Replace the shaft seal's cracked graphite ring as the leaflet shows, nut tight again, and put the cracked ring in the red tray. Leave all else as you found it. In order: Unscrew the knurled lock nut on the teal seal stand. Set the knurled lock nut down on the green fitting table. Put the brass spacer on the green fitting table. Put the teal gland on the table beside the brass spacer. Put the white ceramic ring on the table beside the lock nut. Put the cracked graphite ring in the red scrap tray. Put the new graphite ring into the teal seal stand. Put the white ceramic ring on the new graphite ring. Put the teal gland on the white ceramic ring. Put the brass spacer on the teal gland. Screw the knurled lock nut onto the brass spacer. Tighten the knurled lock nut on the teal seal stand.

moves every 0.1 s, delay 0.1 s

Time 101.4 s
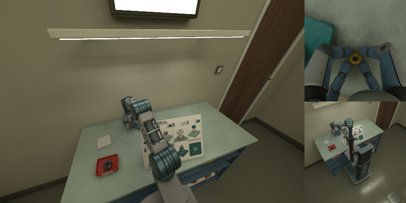C534 R452677415500600500401500511029t500477657i525500657m500525657r474500657e487584358

Rt500504500i495500500m500495500r504500500
Rt500499500m500499500r504500500
Ri501500500m500500499r504500500
Rt500501499i499500499m500498499r499500500
Rt500507498i492500497m500490497r506500497
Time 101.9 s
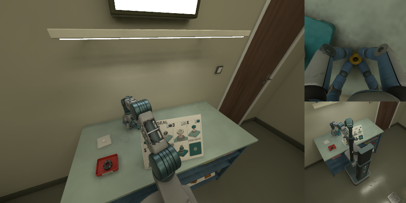C534 R452677415500600500401500511025t500479657i522500657m500523658r478500657e487584358

Rt500510496i486500494m500485494r512500494
Ri486500494m500485493r513500494
R500499500
R500495500r511500495
R500488500
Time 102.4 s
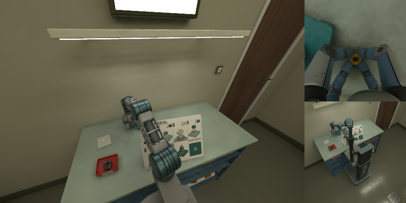C534 R452677415500600500401500511022t500480657i521500657m500521658r479500657e487584358

R502473500
R504458501
R510449504t500509496m500485493r512500494
R517448507t500510496i485500493m500483492r514500494
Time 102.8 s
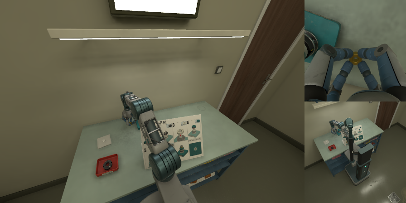C534 R453664415500600500401500510022t500480657i521500657m500521658r479500657e489580356

R527454512t500511495i483500492m500481491r515500493
R536462516t500512494i482500491m500481490r516500492
R544474519
R546485520
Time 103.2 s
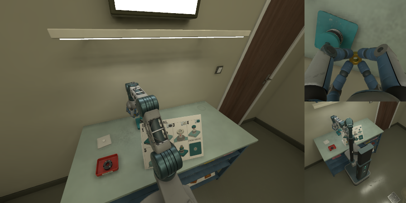C534 R465645421500600500401500511021t500481657i520500657m500521658r480500657e496575355

R538495516
R527502511t500508496i488500494m499486493r510500495
R513503506
hold
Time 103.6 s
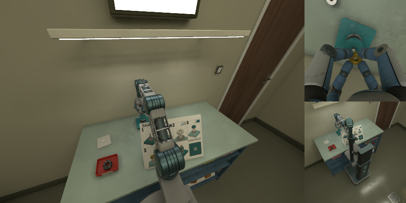C534 R480644427500600500401500511022t500481657i520500657m500521658r479500657e504576359

Rm499486493
hold
hold
R500502499
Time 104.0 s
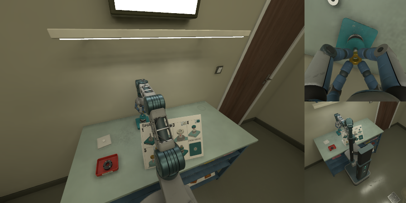C534 R480644427500600500401500511022t500481657i520500657m500521657r479500657e504576359

R500506498
R500512499
R500518500
R500520500
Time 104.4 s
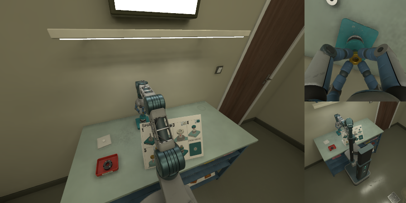C534 R480647427500600500401500511022t500481657i520500657m500521657r479500657e504576359

R500517500t500509496i487500494m499484493r511500495
R500510499t500510496i485500493m499483492r513500494
Rt500511495i483500492m499481490r515500493
Rt500510495i485500493m499483491r513500494
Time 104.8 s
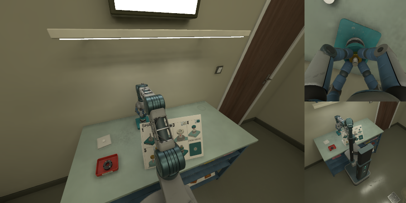C534 R480653427500600500401500511022t500481657i520500657m500521657r479500657e504577360

Rt500511495i484500492m499481490r515500493
Rt500512494i483500491m499480490r516500492
Rt500506497i491500496m499490495r508500496
R500500500t500499500i500500501m500501500r499500500
Rt500498500i502500500m500502500r498500500
R500500500t500496500i504500500m500504500r496500500
R500495500t500489500i511500499m500510500r490500500
R500487500t500489500i511500500m500510500r489500500
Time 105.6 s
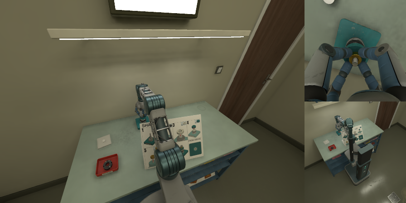C534 R480653427500600500401500511029t500477657i523500657m500525658r476500657e504577360

R507480497500498500500i507500500m500507500r493500500
R518479492500495500500
R530484487500491500500
R539493483499487500500
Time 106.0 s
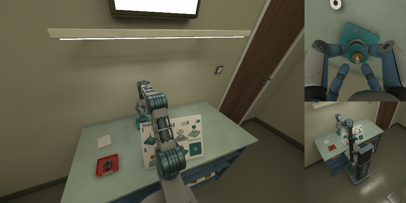C534 R485645425500600500400500506047t500467657i532500657m500533658r467500657e507573357

R543503482499485500500
R544511482500484500500m500499500
R540519482500483500500
R535527484499483500500
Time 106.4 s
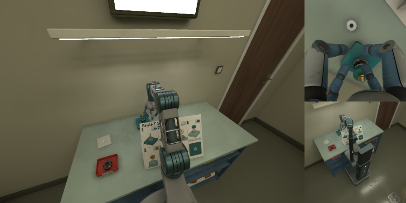C534 R503648417500600500401500483047t500467657i532500657m500533658r467500657e518565350

R528534488499484499500
R519540492500484499500
R510537495500486500500
R505528497500489500500
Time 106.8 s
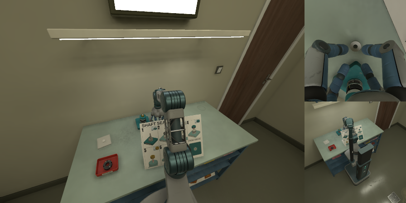C534 R513663412500600499408500460046t500467657i532500657m500532658r467500657e525564349

R502517499500493500500
R500507500501497500500
hold
hold
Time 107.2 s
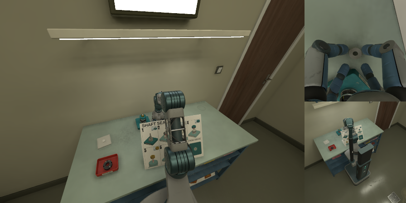C534 R514669412500600500412500452046t500467657i532500657m500532658r467500657e525566352

R500505500
R499511500
R499518500
R500520500
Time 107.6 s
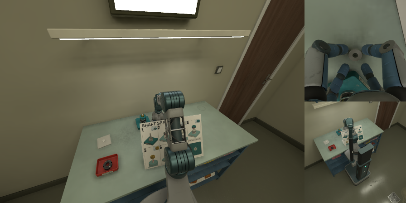C534 R514672412500600500412500452046t500467657i532500657m500532658r467500657e525567353

R500514500
hold
hold
hold
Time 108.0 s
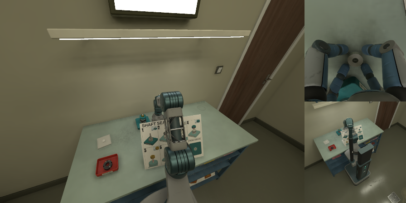C534 R514677412500600500412500452046t500467657i532500657m500532658r467500657e524569355

hold
Rt500504500i496500500m500495500r504500500
hold
Ri496500501m500495500
Rt500504501i496500501m500495500r504500501
Ri495500500m500495500
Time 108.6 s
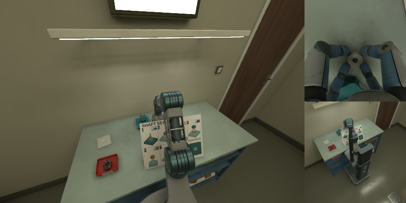C534 R514677412500600500412500452038t500471657i529500657m500528658r471500657e524569355

Rt500504500i494500499m500495500r504500500
Rt500506500i494500500m500494500r505500500
Rt500501500i499500500m500500499r506500500
Rt500504498i493500497m500493497r506500498
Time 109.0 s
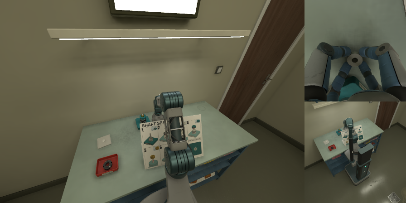C534 R514677412500600500412500452030t500474658i525500658m500524658r474500658e524569355

Rt500512494i482500491m500481491r517500492
Rt500515492i477500487m500476488r521500488
Rt500514493i478500488
R500497500t500513494
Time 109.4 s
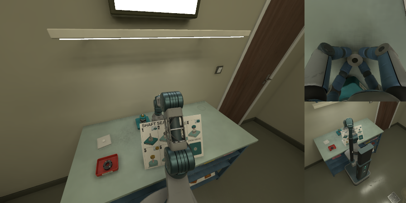C534 R514677412500600500412500452028t500476657i523500657m500523658r477500657e524569355

R500492500i479500489
R500483500500497500500r520500490
R499473501500492500500
R496464502500486500500t500514494i477500488m500476487r521500489
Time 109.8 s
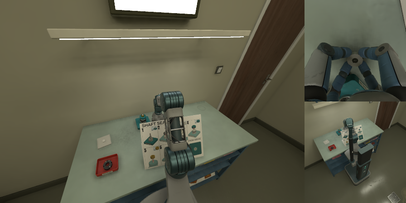C534 R514674412500600500413500451027t500476657i523500657m500523658r477500657e525568353

R492460503500479500500t500516493i475500486m500474485r524500487
R487460506499475500500t500517491i472500484m500471483r527500485
R482462508499475500500t500518491i471500483m500470483r528500484
R475466511500475500500
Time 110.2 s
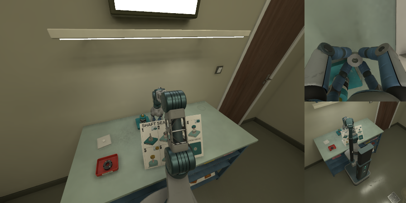C534 R511657414500600500430500429027t500476657i523500657m500522657r477500657e525564349

R469472513500474500500
R465479516500474500500
R463486517500474500500
R462491517500475500500
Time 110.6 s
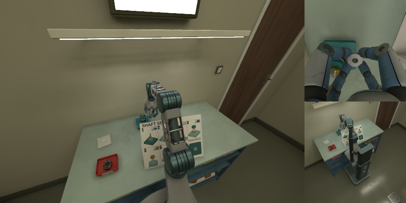C534 R498645419500600500462500408027t500476656i523500657m500522657r477500657e519567351

R463495516500475500500
R469500514500478500500
R479503510500483500500
R488504506501490500500
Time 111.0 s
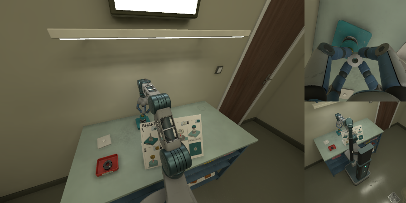C534 R483643425500600500497500400027t500476656i523500657m500522657r477500657e510575359

hold
hold
hold
hold
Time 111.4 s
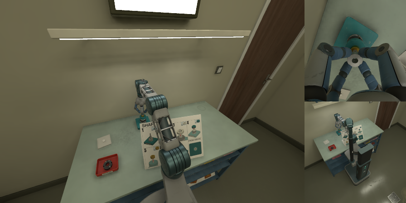C534 R480644427501600500506500400027t500476656i523500657m500522657r477500657e507577360

R500502500t500521489i466501479m501465478r533501480
R500505500t500522489i465501478m501464477r534501479
R500510500t500522488i465501477r534501478
R500513500500503501500i465501477m501464476r534501478
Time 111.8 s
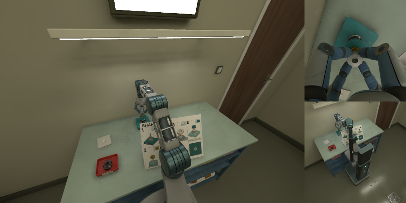C534 R480645427500600500506500400026t500477656i523500657m500522657r477500657e507577360

R500510500500521501500i465501477m501464476r534501478
R500503500500541500500i465501477m501464476r534501478
R500500501500552500500
R500500501500554500500
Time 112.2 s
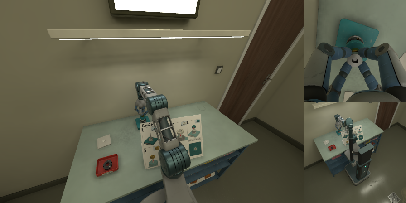C534 R480649427500600500476500403026t500477656i522500657m500522657r477500657e507577360

R500500501500554500500i465501477m501465477r534501478
R500500501500553500500
R501500501500553500500
R501500500500553500500
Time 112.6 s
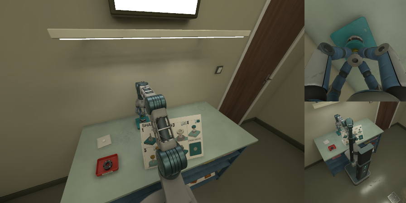C534 R480649427500600500414500449026t500477656i522500657m500522657r477500657e505577360

R501500500500554499500
R501500500500554499500t500522489i465501477m501464477r534501478
R501500500500553500500
R501500500500553500500
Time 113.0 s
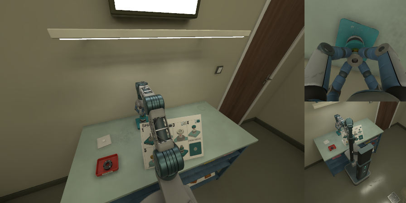C534 R480649427500600500403500524026t500477656i522500657m500522657r477500657e503576359

R501500500500553500500
R501500500500553500500i465501477m501464477r534501478
R501500500499553500500i465501477m501464477r534501478
R500500500499554500500i465501477m501464477r534501478
